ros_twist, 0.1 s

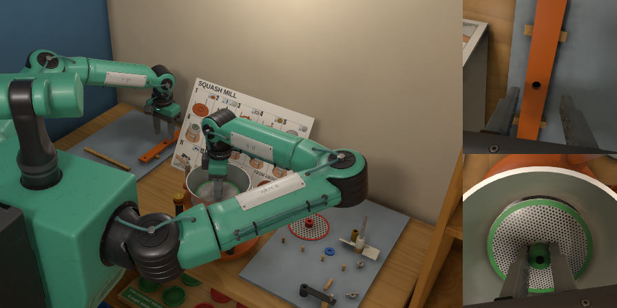R 478 -187 148, 0 0 -100, -93 -37 0, 22. L 755 150 65, 0 0 -100, 15 99 0, 46. Base. Camera -575 -683 1108, 74 33 -58, 42 -91 3

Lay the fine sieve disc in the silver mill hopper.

right_twist: {linear: {x: 0.000, y: 0.000, z: -0.049}, angular: {x: 0.00, y: 0.00, z: 0.00}}
right_gripper: {position: 0.000}
left_twist: {linear: {x: 0.000, y: 0.000, z: 0.000}, angular: {x: 0.00, y: 0.00, z: 0.00}}
left_gripper: {position: 0.046}
cmd_vel: {linear: {x: 0.000, y: 0.000}, angular: {z: 0.00}}
